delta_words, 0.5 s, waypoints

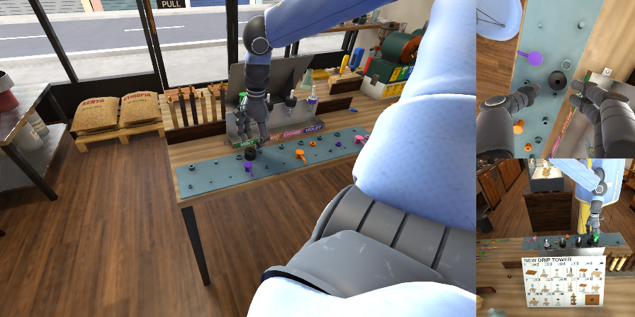R 53 480 646, -1 100 2, -56 -2 83, 52, tips 0 -38 177, 15 36 178, -15 36 178. Base. Camera 1374, 0 66 75, 100 0 0

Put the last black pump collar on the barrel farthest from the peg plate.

R left 4 down 60 away 1 tipleft 1 open 1t500500500i500500500m500500500 B500500500
